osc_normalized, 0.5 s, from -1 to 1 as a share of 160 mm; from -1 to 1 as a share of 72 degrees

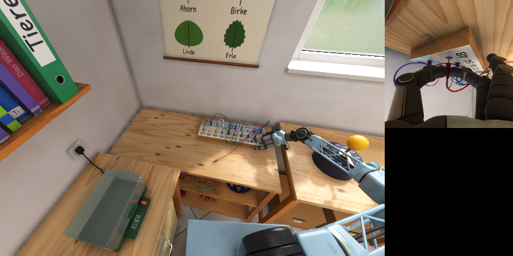R 787 -264 71, 53 50 -68, -71 70 -3, 4, tips 0 -16 159, 30 95 176, 0 11 160, -30 97 176. Base. Camera 21 207 931, 70 4 -72, 5 -100 0

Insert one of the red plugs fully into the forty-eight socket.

[-0.001, -0.001, -0.042, 0.000, 0.000, 0.000, 1.00, 0.000, 0.000, 0.000, 0.000, 0.000, 0.000, 0.000, 0.000, 0.000, 0.000, 0.000, 0.000, 0.000, 0.000, 0.000]
